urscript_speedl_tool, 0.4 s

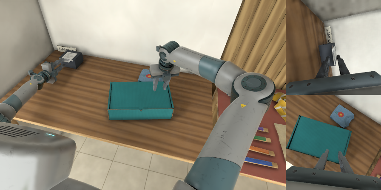R 108 653 717, -5 97 25, 98 0 20, 41. L -515 762 1061, 24 14 96, 3 -99 13, 31. Base. Camera 840, 2 70 71, 100 -3 0

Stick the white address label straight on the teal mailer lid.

speedl(in_tool([0.000, 0.000, 0.000, 0.00, 0.00, 0.00]), a=5) # right
rq_move(174) # right
speedl(in_tool([-0.001, 0.002, 0.024, 0.01, -0.01, -0.01]), a=5) # left
rq_move(196) # left
set_base([0.000, 0.000, 0.000])
